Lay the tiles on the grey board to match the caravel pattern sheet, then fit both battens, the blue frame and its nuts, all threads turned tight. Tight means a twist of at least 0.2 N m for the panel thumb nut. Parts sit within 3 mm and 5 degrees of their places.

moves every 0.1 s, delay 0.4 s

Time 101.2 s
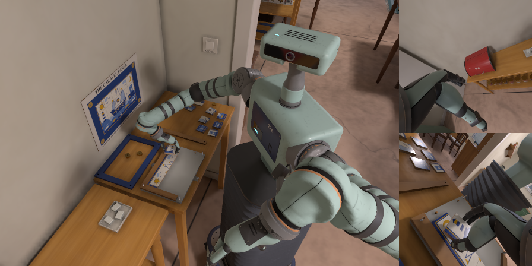C544 R463757483500600501599500488045t512511604i518568605m503569605e497702526 L514629303500600500595500531080t513510603i518411604m503410605e598626306

R501498467500469500500e479487465
R500498468500469500500e483490464
R500499467500468500500e486491463
R501500467499469500500e490493463
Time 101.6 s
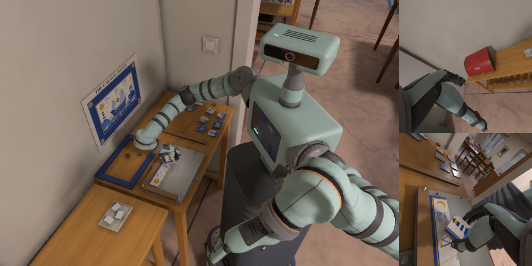C544 R462757468500600501593500537045t512511604i518568605m503569605e486697514 L514629303500600500595500531080t513510603i518411604m503410605e598626306

R500500469499470500500e493494465
R500501477500477500500e497498473
R501503485500485500500
R501504493499492501500
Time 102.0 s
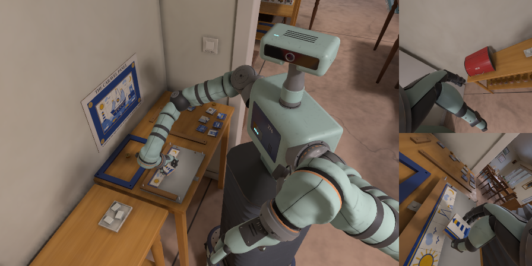C544 R462757453500600501565499576045t512511604i518568605m503569605e477692498 L514629303500600500595500531080t513510603i518411604m503410605e598626306

R501506499499497501500
R501504501
hold
hold
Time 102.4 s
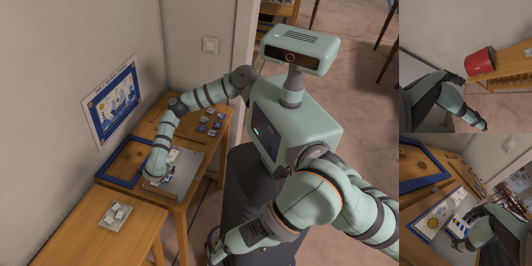C544 R462759444500600501539499592045t512511604i518568605m503569605e476691486 L514629303500600500595500531080t513510603i518411604m503410605e598626306

R502503501500502500500
R503508502500503500500
R502510502
R500511502
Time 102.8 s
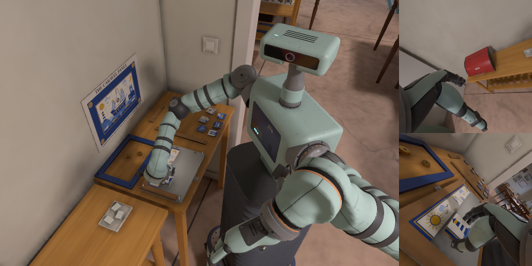C544 R462761444500600501538500593045t512511604i518568605m503569605e477693485 L514629303500600500595500531080t513510603i518411604m503410605e598626306

R500509502
R500505502
R499501502
R497499502
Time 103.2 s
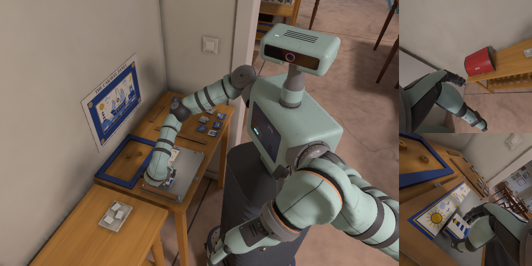C544 R463765444500600501540499592045t512511604i518568605m503569605e478696484 L514629303500600500595500531080t513510603i518411604m503410605e598626306

hold
hold
hold
Rt501511499i499493500m500496500
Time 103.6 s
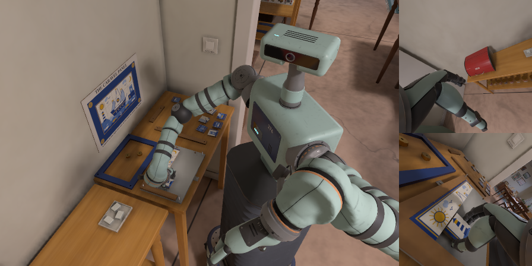C544 R462767444500600501540499592045t512511604i518568605m503569605e479698484 L514629303500600500595500531080t513510603i518411604m503410605e598626306

Rt501500500i500500501m500499500
Rt500499500i500501500m500501500
Rt500499500i500501500m500502500
Rt500498500i500502500m500502500
Rt500498500i500503500m500503500
Rt500496500i500504500m500504500
Ri500502500
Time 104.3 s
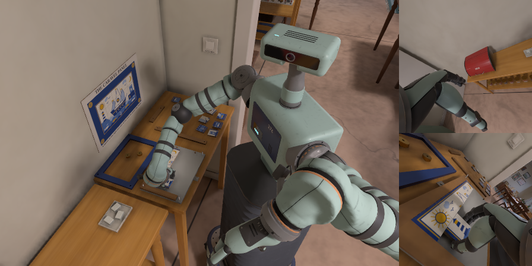C544 R461767444500600501540499592049t511509604i518570606m503571606e479698484 L514629303500600500595500531080t513510603i518411604m503410605e598626306

R501498502497500501500m500503500
R502496503492500503500m500501500
R502495503488500505500
R501495502487500505500t501500500m500499500
R499496498490500504500m500498500
R496497491
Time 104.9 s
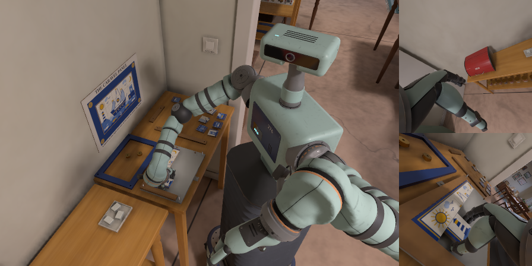C544 R461767444499600499540501592056t511505604i518573606m503575606e479698485 L514629303500600500595500531080t513510603i518411604m503410605e598626306

R495498488
R496499489
R498499493
hold
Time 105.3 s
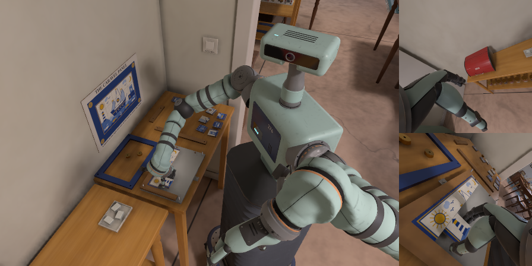C544 R461765444492598482539519590057t512505604i518573606m503574606e482700495 L514629304500600500595500531080t513510603i518411604m503410605e598626306

hold
Ri500498499
Rm500498499
R501499501i500499500
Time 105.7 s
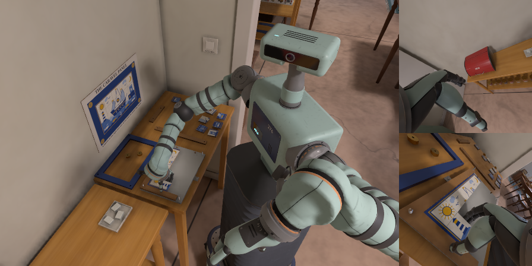C544 R459765439492598482539520590057t512505604i518574606m503574606e481700490 L514630303500600500595500531080t513510603i518411604m503410605e598626306

R501499503
R502494504503500501500
R502486502509501502500
R501482502513501502500m500500501
